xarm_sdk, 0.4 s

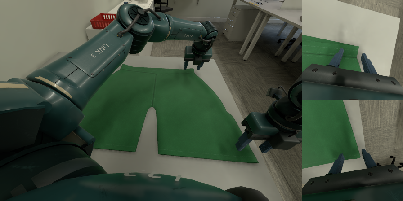R 399 -87 820, 0 0 -100, 49 -87 0, 55. L 705 219 819, 37 20 -91, 48 -88 0, 55. Base. Head 35 45. Camera 96 47 1175, 58 40 -71, 57 -82 0
right.set_servo_cartesian([399.0, -86.5, 819.5, -179.9, 0.1, 29.0])
right.set_gripper_position(424)
left.set_servo_cartesian([704.7, 218.5, 818.8, -180.0, -24.7, 28.7])
left.set_gripper_position(423)
base.move(0.0, 0.0, 0.0)
head.move(34.9, 45.0)

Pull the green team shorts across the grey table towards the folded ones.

right.set_servo_cartesian([398.6, -87.2, 806.3, -179.9, -0.4, 29.0])
left.set_servo_cartesian([704.1, 218.8, 805.5, -180.0, -24.7, 28.7])
base.move(0.0, 0.1, 0.0)
